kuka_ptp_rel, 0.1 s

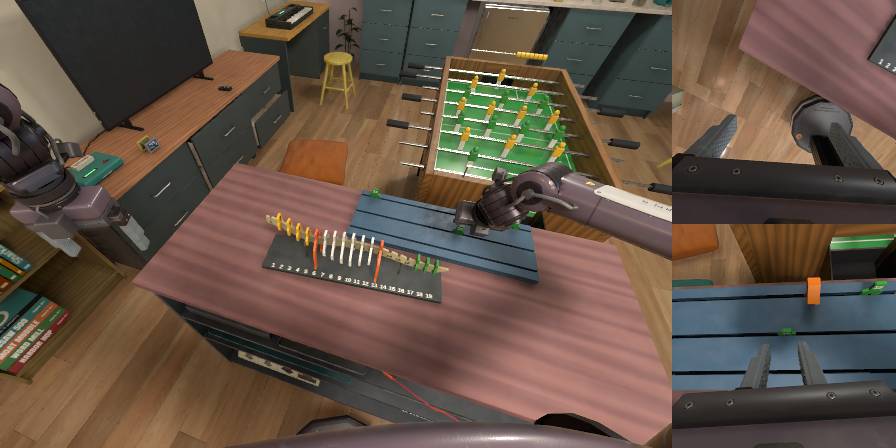R joints 72 71 -88 97 -50 -30 -52, 567 -409 114, 49 -19 -85, -36 -93 0, 32. L joints 136 58 -136 100 -81 21 124, 472 366 266, 0 0 -100, 0 -100 0, 110. Torso joints 830. Base. Head -7 50. Camera 133 -9 677, 64 -7 -77, -11 -99 0

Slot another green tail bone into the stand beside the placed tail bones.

R: PTP_REL {A1 -0.09, A2 -0.42, A3 0.01, A4 -0.34, A5 -0.35, A6 -0.59, A7 0.87}
